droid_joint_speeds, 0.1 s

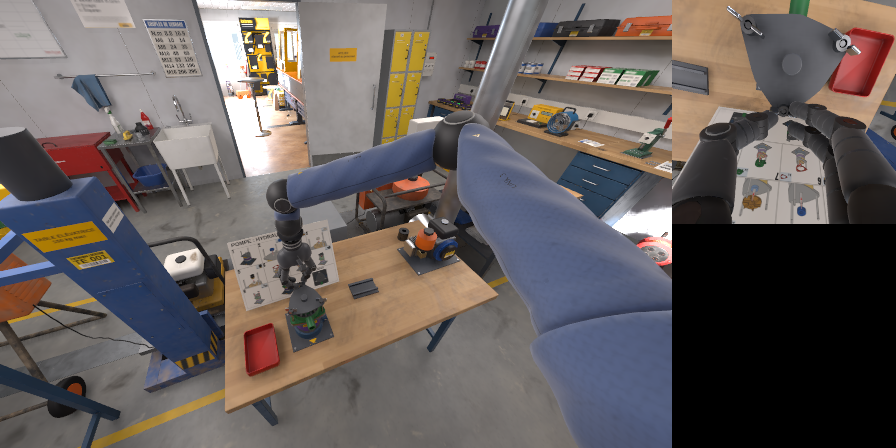R joints 97 6 -110 103 -70 3 69, 641 142 212, -1 0 -100, -46 89 0, 13, tips 0 -19 177, 15 16 178, -15 17 178. Torso joints 878. Base. Camera 144 -2 884, 77 1 -64, 2 -100 0

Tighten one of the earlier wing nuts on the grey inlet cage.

[0.02, -0.02, -0.03, 0.00, 0.02, 0.03, -0.28, 1.00, 0.000, 0.000, 0.000, 0.000, 0.000, 0.000, 0.000, 0.000, 0.000, 0.000, 0.000, 0.000, 0.00]
